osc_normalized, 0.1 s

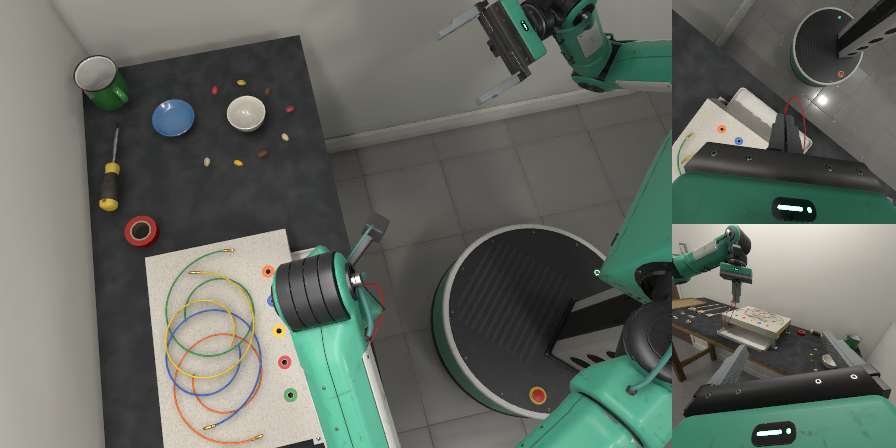R 486 -20 1075, 40 91 -7, 87 -36 34, 110. L 445 373 1036, -9 -29 -95, -96 27 1, 1. Camera 391 508 1746, 17 -27 -95, -84 -54 0

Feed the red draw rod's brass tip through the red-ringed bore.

[0.000, 0.000, 0.000, 0.000, 0.000, 0.000, -1.00, 0.000, 0.001, -0.044, 0.000, 0.000, 0.000, 1.00]
